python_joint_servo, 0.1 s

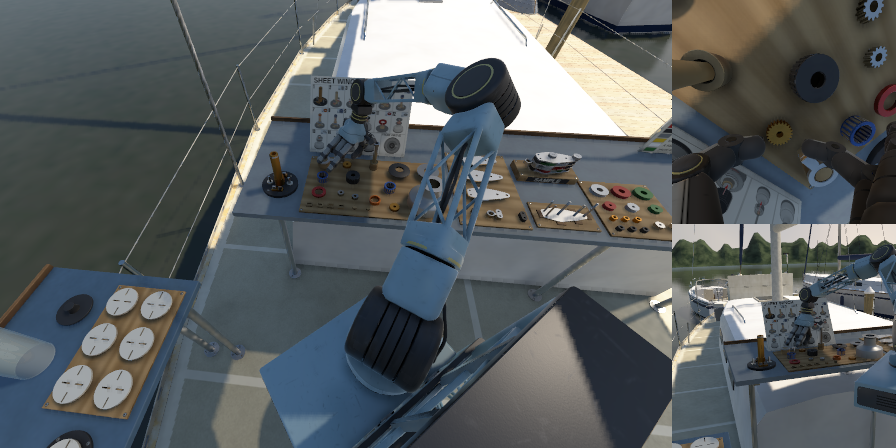R joints 65 62 55 81 -39 64 -103, 722 -383 35, 4 21 -98, -10 97 21, 42, tips 0 -34 158, 30 125 157, 0 31 160, -30 124 157. Torso joints 484. Base. Camera 2 161 770, 50 -34 -79, -56 -83 0
arm.servo_j([1.130, 1.081, 0.955, 1.409, -0.683, 1.108, -1.805])
arm.gripper.move(0.042)
arm.move_thumb(0.000, -0.034, 0.158)
arm.move_index(0.030, 0.125, 0.157)
arm.move_middle(0.000, 0.031, 0.160)
arm.move_ring(-0.030, 0.124, 0.157)
torso.move(0.484)
base.move(0.000, 0.000, 0.000)

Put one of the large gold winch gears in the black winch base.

arm.servo_j([1.124, 1.092, 0.947, 1.407, -0.688, 1.097, -1.805])
arm.move_index(0.030, 0.124, 0.158)
arm.move_ring(-0.030, 0.125, 0.156)
